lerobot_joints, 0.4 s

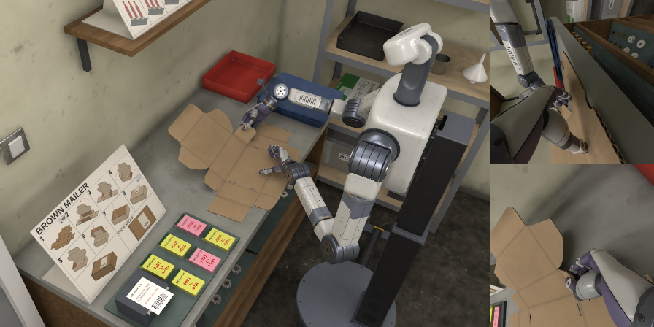R joints 29 21 -18 71 68 -63 56, 636 -124 52, -6 95 -32, 76 -16 -63, 0, tips 19 45 121, 19 61 125, 4 57 124, -12 54 122, -28 56 109. L joints -2 11 -39 108 5 -33 -65, 475 -29 14, 84 2 -53, -6 100 -5, 91, tips 14 7 124, 20 -99 125, 4 -99 126, -12 -100 122, -28 -100 105. Torso joints 791. Base. Camera -47 1266 1346, 31 -65 -69, -88 -48 5
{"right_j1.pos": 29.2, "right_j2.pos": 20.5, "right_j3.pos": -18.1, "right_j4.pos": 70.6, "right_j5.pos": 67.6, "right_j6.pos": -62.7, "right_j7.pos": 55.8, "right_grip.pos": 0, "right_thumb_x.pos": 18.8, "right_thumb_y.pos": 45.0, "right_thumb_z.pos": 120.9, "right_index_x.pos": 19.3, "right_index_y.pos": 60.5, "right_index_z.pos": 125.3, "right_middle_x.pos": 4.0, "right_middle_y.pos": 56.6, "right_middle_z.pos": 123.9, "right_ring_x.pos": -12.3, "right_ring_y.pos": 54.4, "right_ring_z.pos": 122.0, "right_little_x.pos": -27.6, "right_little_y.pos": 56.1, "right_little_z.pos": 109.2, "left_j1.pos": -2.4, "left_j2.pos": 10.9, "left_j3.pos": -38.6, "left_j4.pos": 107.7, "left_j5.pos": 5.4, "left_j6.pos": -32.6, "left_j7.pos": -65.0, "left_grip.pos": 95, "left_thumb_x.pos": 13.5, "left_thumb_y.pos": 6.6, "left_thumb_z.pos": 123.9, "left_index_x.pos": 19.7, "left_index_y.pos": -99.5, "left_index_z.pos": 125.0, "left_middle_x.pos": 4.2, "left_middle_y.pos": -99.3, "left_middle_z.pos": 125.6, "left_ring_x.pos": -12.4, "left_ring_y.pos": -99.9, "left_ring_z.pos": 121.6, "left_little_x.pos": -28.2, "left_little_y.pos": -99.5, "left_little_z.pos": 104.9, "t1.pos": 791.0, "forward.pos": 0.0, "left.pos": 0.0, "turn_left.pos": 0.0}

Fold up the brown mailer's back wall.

{"right_j1.pos": 34.7, "right_j2.pos": 18.0, "right_j3.pos": -14.9, "right_j4.pos": 54.3, "right_j5.pos": 85.3, "right_j6.pos": -70.3, "right_j7.pos": 13.9, "right_grip.pos": 0, "right_thumb_x.pos": 18.6, "right_thumb_y.pos": 66.6, "right_thumb_z.pos": 109.1, "right_index_x.pos": 19.8, "right_index_y.pos": 38.0, "right_index_z.pos": 115.8, "right_middle_x.pos": 4.7, "right_middle_y.pos": 51.5, "right_middle_z.pos": 121.9, "right_ring_x.pos": -12.2, "right_ring_y.pos": 54.3, "right_ring_z.pos": 121.9, "right_little_x.pos": -27.6, "right_little_y.pos": 56.9, "right_little_z.pos": 109.2, "left_j1.pos": -1.9, "left_j2.pos": 10.9, "left_j3.pos": -39.0, "left_j4.pos": 104.8, "left_j5.pos": 6.1, "left_j6.pos": -33.1, "left_j7.pos": -65.0, "left_grip.pos": 79, "left_thumb_x.pos": 36.5, "left_thumb_y.pos": -3.8, "left_thumb_z.pos": 124.3, "left_index_x.pos": 35.7, "left_index_y.pos": -92.0, "left_index_z.pos": 126.4, "left_middle_x.pos": 4.2, "left_middle_y.pos": -99.2, "left_middle_z.pos": 125.6, "left_ring_x.pos": -12.5, "left_ring_y.pos": -99.8, "left_ring_z.pos": 121.6, "left_little_x.pos": -28.1, "left_little_y.pos": -99.5, "left_little_z.pos": 105.3, "t1.pos": 789.7, "forward.pos": 0.0, "left.pos": 0.1, "turn_left.pos": 0.0}
